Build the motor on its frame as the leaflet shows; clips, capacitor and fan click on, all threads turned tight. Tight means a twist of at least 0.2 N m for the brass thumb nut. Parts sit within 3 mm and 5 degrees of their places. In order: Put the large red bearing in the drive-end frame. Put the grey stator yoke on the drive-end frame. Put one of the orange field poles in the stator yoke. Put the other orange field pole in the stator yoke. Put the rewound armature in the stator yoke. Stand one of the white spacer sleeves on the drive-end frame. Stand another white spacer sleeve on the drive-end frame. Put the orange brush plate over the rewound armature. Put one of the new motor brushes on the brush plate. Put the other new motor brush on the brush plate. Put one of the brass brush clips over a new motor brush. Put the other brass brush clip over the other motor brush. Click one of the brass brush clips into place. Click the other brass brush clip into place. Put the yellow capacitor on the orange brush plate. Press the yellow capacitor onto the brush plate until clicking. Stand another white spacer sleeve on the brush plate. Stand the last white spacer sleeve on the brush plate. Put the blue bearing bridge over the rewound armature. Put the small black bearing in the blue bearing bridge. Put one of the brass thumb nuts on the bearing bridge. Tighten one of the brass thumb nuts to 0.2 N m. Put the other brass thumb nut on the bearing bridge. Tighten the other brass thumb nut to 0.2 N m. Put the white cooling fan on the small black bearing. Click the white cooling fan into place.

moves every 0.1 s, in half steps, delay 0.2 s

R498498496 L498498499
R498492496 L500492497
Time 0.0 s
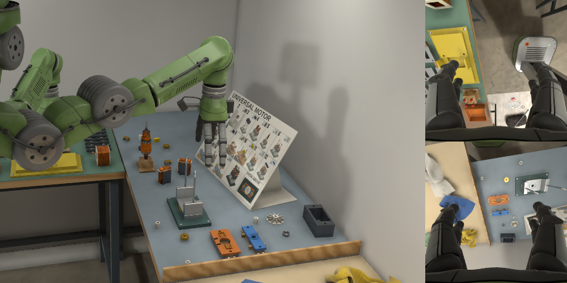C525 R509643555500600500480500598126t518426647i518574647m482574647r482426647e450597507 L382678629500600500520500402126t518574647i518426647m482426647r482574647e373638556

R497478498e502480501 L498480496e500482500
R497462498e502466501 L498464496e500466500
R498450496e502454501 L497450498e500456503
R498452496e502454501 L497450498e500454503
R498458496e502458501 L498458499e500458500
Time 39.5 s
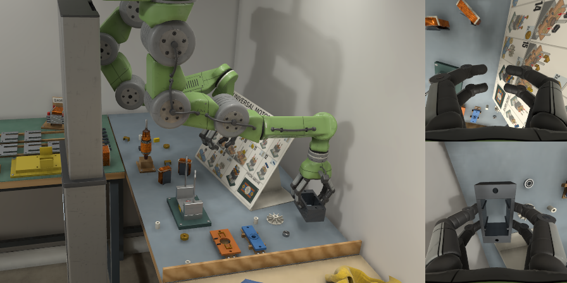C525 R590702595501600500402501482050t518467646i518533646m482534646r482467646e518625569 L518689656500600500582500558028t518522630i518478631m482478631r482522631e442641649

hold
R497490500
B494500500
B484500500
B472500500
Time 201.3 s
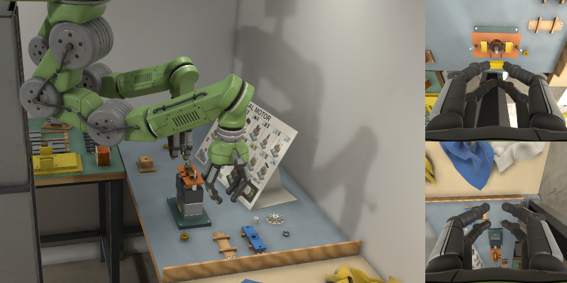C525 R519656519500600500404500471020t518482647i518518646m482518647r482482647e449621535 L486670599500600500530500405018t518518646i518483646m482496646r482507646e417627628

Li497517493
Li497517493
L497508500i497517493
L496522502i497517493
L496530502500502500500i497517493
L497532500i497517493
L497530500i497517493
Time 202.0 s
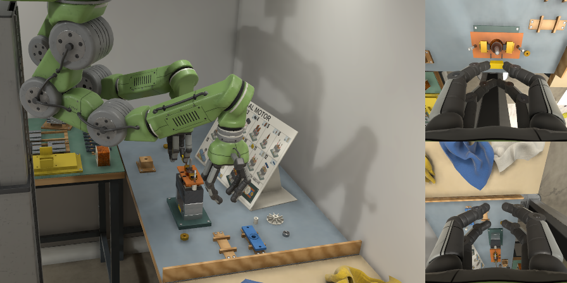C525 R519656519500600500404500471020t518482647i518518646m482518647r482482647e449621535 L486674599500600500530500404018t518518646i518483646m482496646r482507646e417629628

L497530500i497517493
L497526500i496517493
L497522500i496517493
L497518500i496517493
L497516500i496517493
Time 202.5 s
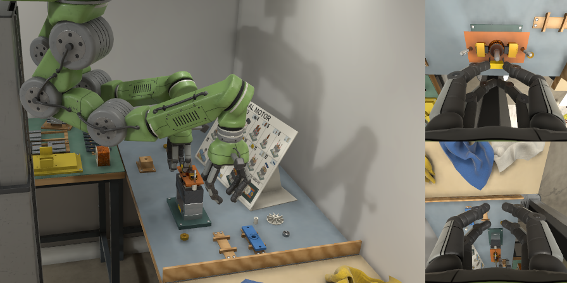C525 R519656519500600500404500471020t518482647i518518646m482518647r482482647e449621535 L486682599500600500529500404018t518518646i518483646m482496646r482507646e416633628

L498510503i496517493
Li496517493
Li496517493
L497500500i496517493
Lt501489496i497516494m500515492r500486493
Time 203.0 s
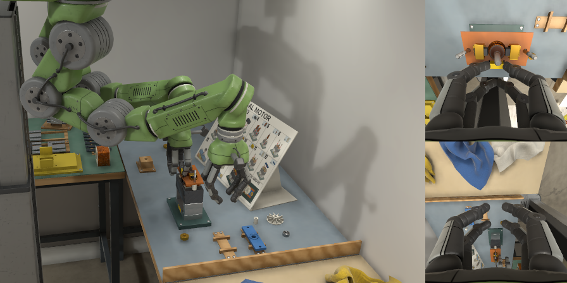C525 R519656519500600500404500471020t518482647i518518646m482518647r482482647e449621535 L486684599500600500529500404018t518518646i518483646m482496646r482507646e416634628

L497500500t500495498i498507498m500507497r500493497
Lt500501500i500499500m500499500r500501500
hold
Lt500502500i500499500m500499500r500501500
Lt500502500i500498500m500498500r500502500
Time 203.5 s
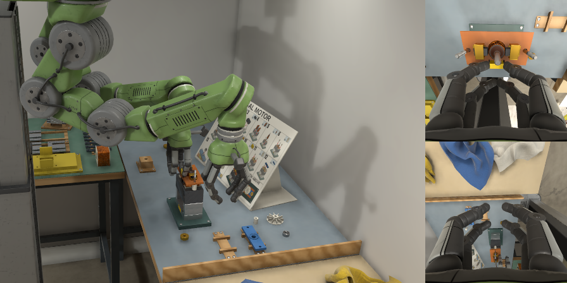C525 R519656519500600500404500471020t518482647i518518646m482518647r482482647e449621535 L486684599500600500529500404022t518519647i518481647m482494647r482509646e416634628

Lt500504500i500496500m500497500r500504500
Lt500506500i500493500m500488500r500513500
Lt500504500i500496500m500484500
Lt500501500i500499500
Lt500498500r500504500
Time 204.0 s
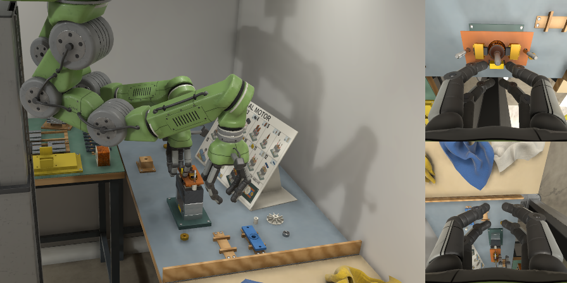C525 R519656519500600500404500471020t518482647i518518646m482518647r482482647e449621535 L486684599500600500529500404034t518525647i518476647m482485647r482518646e416634628

Lr500502500
Li500501500
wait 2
L497478500t500501500i500499500m500499500r500501500
L497456500
L499440502r500501500
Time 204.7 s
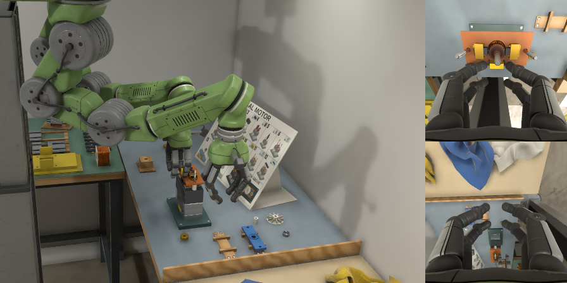C525 R519656519500600500404500471020t518482647i518518646m482518647r482482647e449621535 L486683599500600500529500404031t518523647i518477647m482477647r482523646e416633628

L500436500500494500500
L506450499500468500500
L513470500500440500500
L517486500500424500500
L518494499500418500500e523500492
